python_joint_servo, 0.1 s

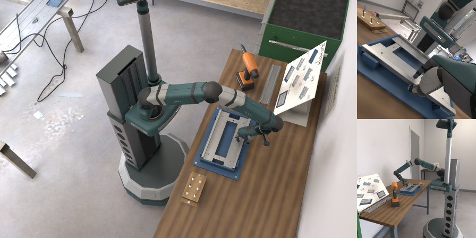R joints -22 59 64 98 -170, 530 171 52, -3 -13 -99, -97 -25 6, 12, tips 15 28 124, 15 66 125, 7 44 73. Torso joints 587. Base. Camera 745 -632 1542, -33 41 -85, 81 58 -3
arm.servo_j([-0.391, 1.034, 1.113, 1.706, -2.963])
arm.gripper.move(0.012)
arm.move_thumb(0.015, 0.028, 0.124)
arm.move_index(0.015, 0.066, 0.125)
arm.move_middle(0.007, 0.044, 0.073)
torso.move(0.587)
base.move(0.000, 0.000, 0.000)

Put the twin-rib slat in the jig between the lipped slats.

arm.servo_j([-0.391, 1.027, 1.114, 1.711, -2.962])
arm.move_index(0.015, 0.066, 0.126)
arm.move_middle(0.007, 0.044, 0.074)
